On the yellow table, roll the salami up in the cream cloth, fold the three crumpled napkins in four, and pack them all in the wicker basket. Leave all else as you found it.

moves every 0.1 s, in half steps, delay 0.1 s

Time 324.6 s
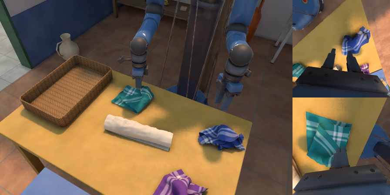C547 R491693452499600496505504600002e513632532 L579671400491598485529488405037e608632483

R468508512501480502500
R469510515500480500500
R471516517500480500500
R473522518499482502500
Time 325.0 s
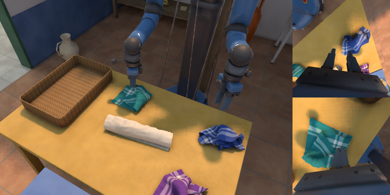C547 R484696455499600497490503599002e512632533 L579671400491598485529488405037e608632483

R477522517499482502500
R482518514500484500500
R490510508500490500500
hold
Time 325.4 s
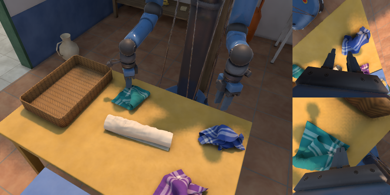C547 R479700459499600496477503597002e512632534 L579671400491598485529488405037e608632483

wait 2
R500500500500500500506
hold
R500500500500500500508
hold
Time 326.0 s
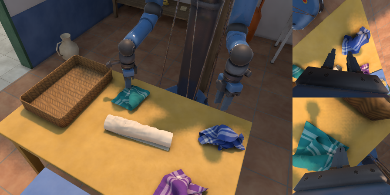C547 R479700459499600496476503597002e512632534 L579671400491598485529488405037e608632483

hold
R500502500
R500502500500500500506
hold
